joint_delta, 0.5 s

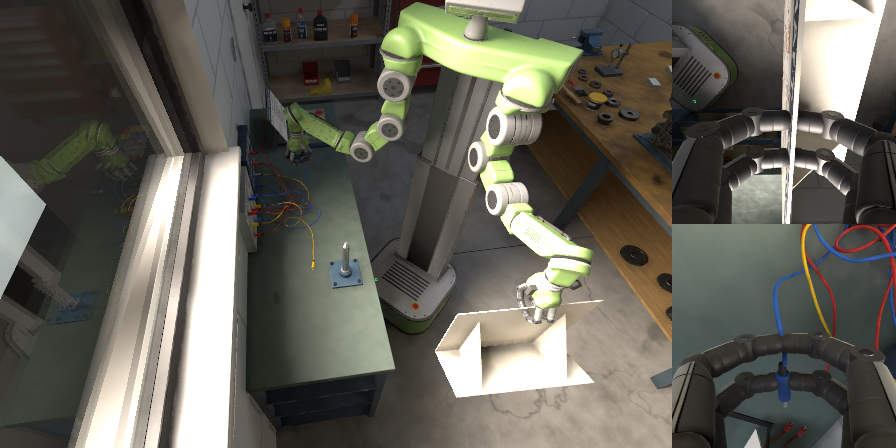R joints 70 -2 26 88 122 144 68, 216 -571 137, -1 -2 -100, 96 -27 -1, 0, tips 18 -6 130, 18 4 130, -18 9 129, -18 -11 128. L joints 46 -19 89 45 114 155 -66, 366 492 280, 0 1 -100, 70 72 1, 0, tips 18 13 129, 18 -2 128, -18 -2 129, -18 13 129. Torso joints 807. Base. Camera 1071 376 1250, -48 -41 -78, -64 77 -1

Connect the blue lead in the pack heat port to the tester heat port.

R411602568346506506111500t500520483i500470471m500470476r500529477 L501497502503501500500500t500490494i500516486m500517485r500482487 B500500500
